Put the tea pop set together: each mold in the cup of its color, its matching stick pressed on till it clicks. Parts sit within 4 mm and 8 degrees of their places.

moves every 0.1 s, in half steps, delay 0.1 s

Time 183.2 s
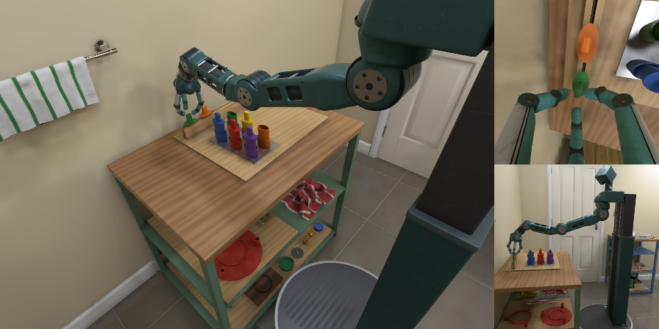C540 R432637498481598506540514409030t500477652i520512652m480512652e499588434

R500538500i499499500
R500526500t500505499i495497498m506497498
R500514500t500501500i500500501m501500500
Rt500504499i495497499m505497498
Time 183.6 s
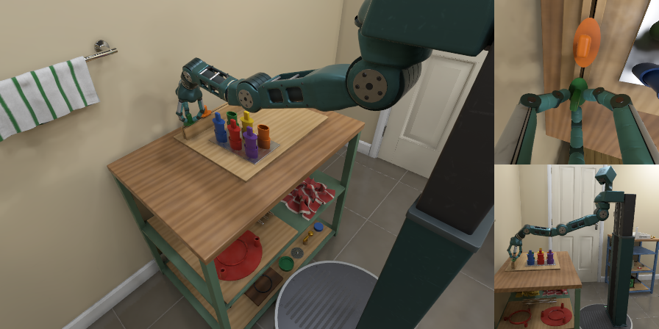C540 R432644498480598506540514410022t500480652i517510651m484509652e499589434

Rt500499501i501501501m499501501
Rt500502499i498499499m502499499
Rt500500501i500500501m499500501
Rt500504501i497499501m502499501
Rt500503501
Rt500505500i496498500m503498500
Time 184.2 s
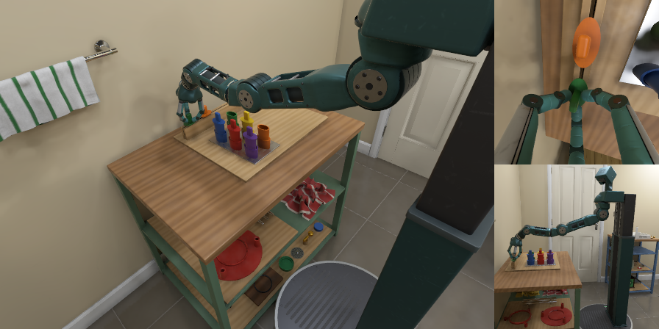C540 R432644498480598506540514410019t500482652i515509652m485509652e499590433

Rt500506500i495497500m504498500
Rt500502499i498499499m502499499
Rt500505497i494496496m506496497
Rt500508495i489494493m511494494
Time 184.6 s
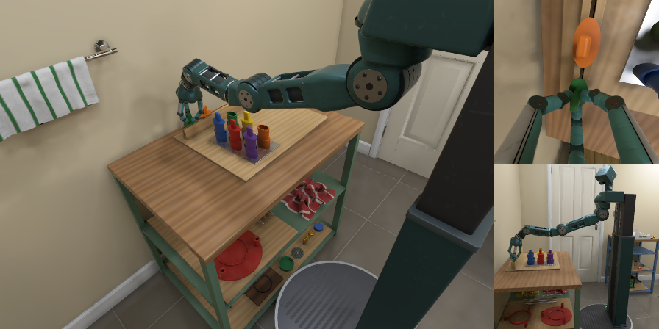C540 R432644498480598506540514410014t500485654i513508654m486508653e499590433

Rt500510495i487493493m512493493
R500496500i488493493
R500480500t500510495
R500458500i488493493
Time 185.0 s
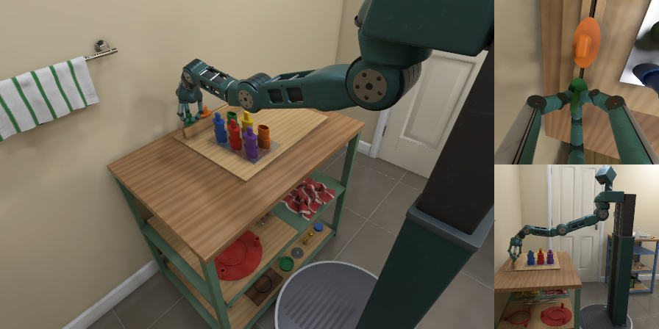C540 R432644498480598506540514410011t500486652i512507652m488507652e499590433

R500434500500502500500
R504422499500508500500m511493494
R516436499500520498500
R529460500498532498500
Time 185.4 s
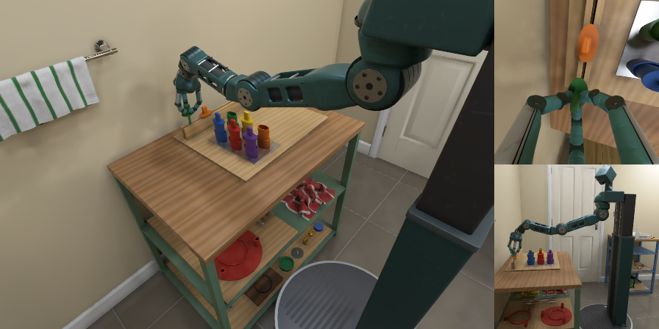C540 R432632498480598507538514409011t500486652i512507652m488507652e499588434

R537478500498538498500
R541484500498540500500
R543486499498540500500
R543484499498540498500
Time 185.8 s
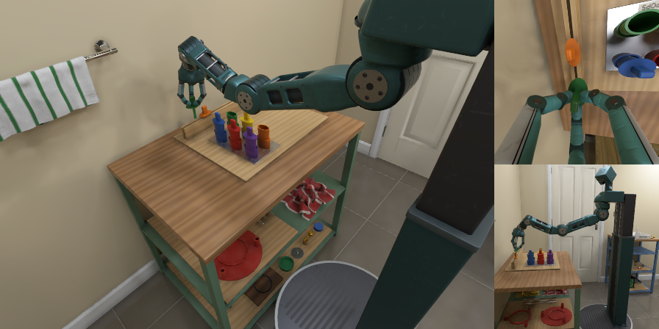C540 R439625498483598511514513402011t500486652i512507652m488507652e499591432

R541488498498538498500
R541488500498540498500
R543490501498540498500
R543488501498540498500
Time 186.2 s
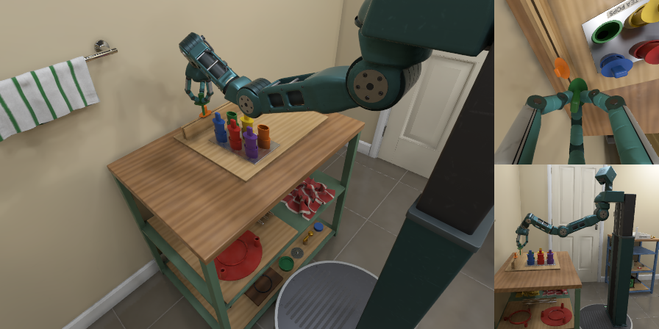C540 R448623498487598514486512402011t500486652i512507652m488507652e499593432

R545490499498538498500
R545490499498538498500
R543492499498540498500
R543492501498540500500
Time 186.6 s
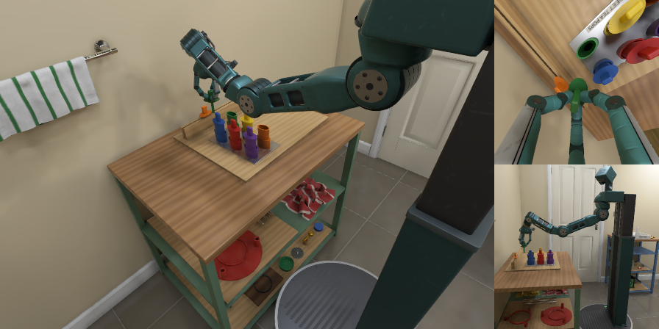C540 R457621498492598516459512409011t500486652i512507652m488507652e500593432

R543492501498540500500
R545494501498538498500
R543498501496538497500
R541504500496536497500
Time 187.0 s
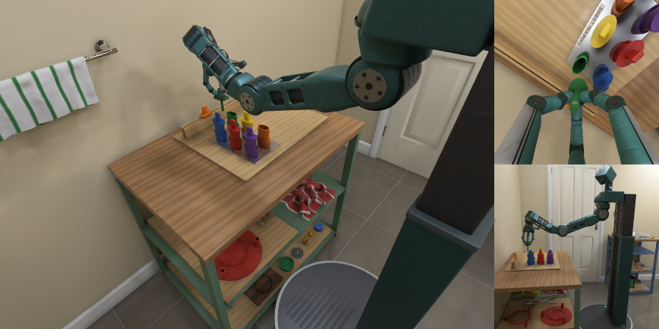C540 R467619498497598517435511425011t500486652i512507652m488507652e500591434

R531508500498530500500
R516510499500520500500
R506508499500510498500
hold
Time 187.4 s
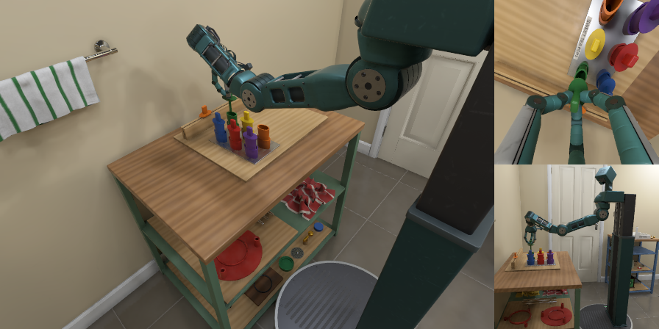C540 R473620498501599516421510440011t500486652i512507652m488507652e502591435

hold
hold
R500510500500506502500
R500524502500514502500
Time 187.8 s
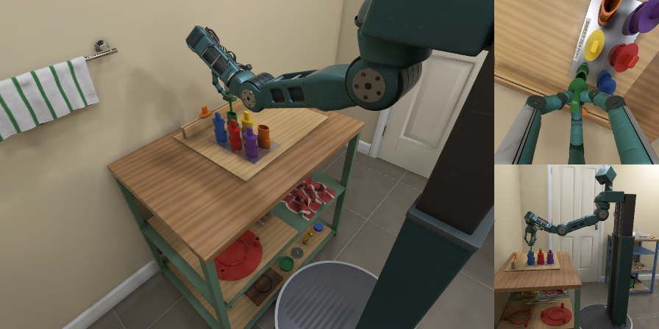C540 R473621498502599516420511441011t500486652i512507652m488507652e501590435

R502542502500526500500i488492493m511493494
R500552502500532500500
R500552500500528502500i488492493m511493494
R500544500500520502500i488492493m511493494
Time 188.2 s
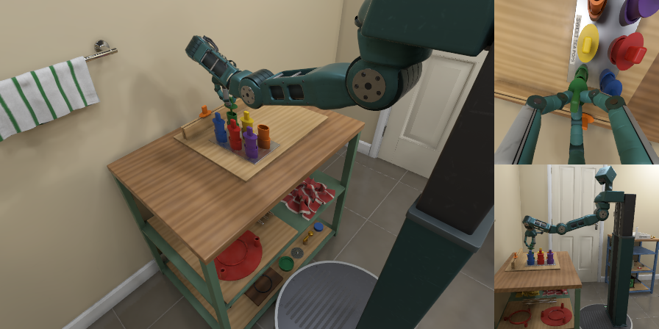C540 R473630498504599515410511457011t500486652i512507652m488507652e501588436

R502532500500510500500i488492493m511493494
R500524500500504500500i488492493m511493494
R500520500i489492493m511493494
R500520500i489492493m511493494
